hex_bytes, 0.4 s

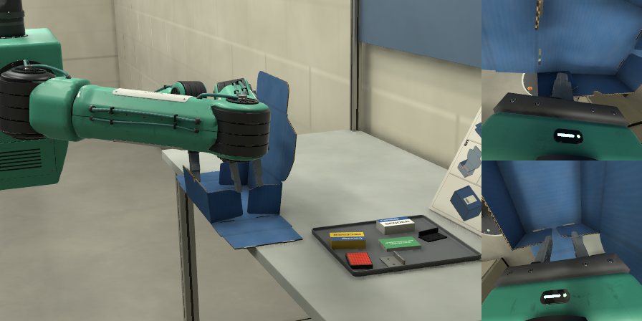R 1 516 1671, 13 99 6, 93 -15 32, 40. L -131 548 1838, 5 96 -27, 29 -27 -92, 0. Base. Camera 602, -1 27 96, 100 3 0

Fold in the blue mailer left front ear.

8008008008008008009F989F77C7CE7CC8327FDFFF800800800
